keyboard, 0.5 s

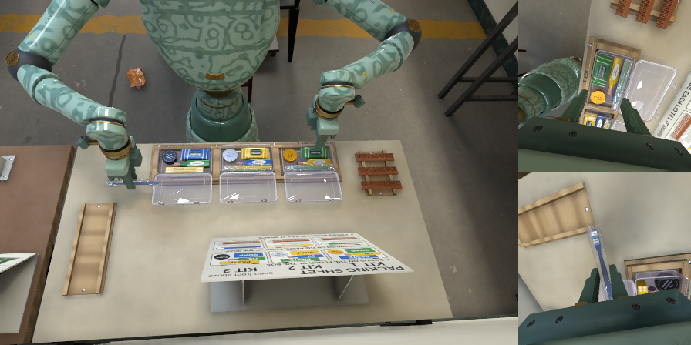R -300 798 363, 1 98 -22, -6 22 97, 19. L 210 751 496, -1 100 0, 6 0 -100, 60. Base. Camera 883, 5 89 45, 100 -6 0

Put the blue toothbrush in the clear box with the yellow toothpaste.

R> d90 f3 w61 k9 x10
